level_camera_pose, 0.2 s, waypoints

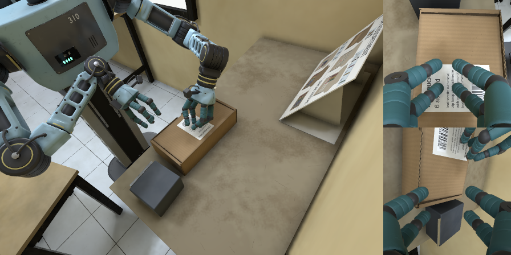R -217 503 456, 61 70 -37, 60 -72 -36, 45, tips 19 -31 130, 19 31 131, -19 31 131, -19 -31 131. L -76 545 452, -38 82 -42, -73 1 68, 12, tips 19 14 131, 19 -14 131, -19 -12 131, -19 15 132. Base. Camera 659, -12 78 62, 99 16 0
R446626364561570463560428464045t500500500i500500500m500500500r500500500 L481636363462582458427501568012t500500500i500500500m500500500r500500500 B500500500

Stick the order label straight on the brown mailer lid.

R441624360559574468565433465045r500498500 L479639365461582458427500568012i500499500m500499500
